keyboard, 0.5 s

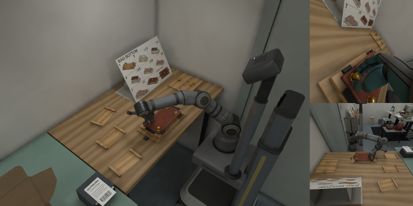R -22 949 950, 0 100 0, 41 0 91, 20, tips 13 23 104, 20 55 105, 5 56 105. Base. Camera 1006, 1 65 76, 100 -1 0

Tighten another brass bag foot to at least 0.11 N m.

> a1 w1 q43
